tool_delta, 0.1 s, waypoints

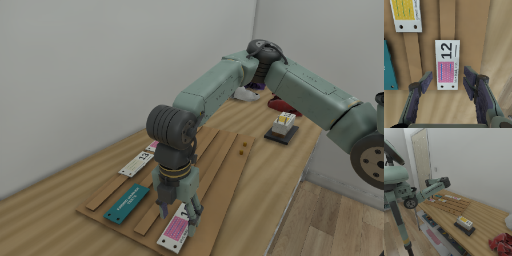R -33 422 320, 1 100 1, 90 0 -43, 68. Base. Camera 479, 0 49 87, 100 0 0

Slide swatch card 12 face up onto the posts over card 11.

R499499500500499500500 B500500500
